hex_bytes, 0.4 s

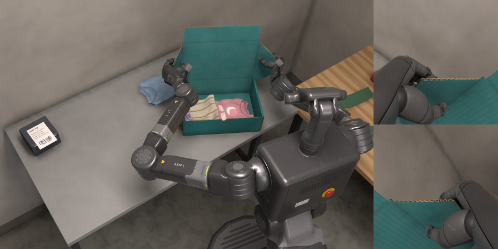R 363 1306 1333, -60 31 74, 77 0 63, 13, tips 16 33 124, 21 58 125, 4 62 125, -12 59 122, -27 61 109. L 7 1306 1292, 31 31 90, 94 0 -33, 15, tips 15 -30 124, 21 -61 125, 4 -58 125, -12 -55 122, -28 -60 109. Base. Camera 1560, 3 80 60, 100 -3 0

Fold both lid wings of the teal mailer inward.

800800800800800800FFF7F88458008007B98028007C08017FF7B48037F67B0802800800800800800800FE78017B780180085580280083D8017FF7EB80D80183D801800800800
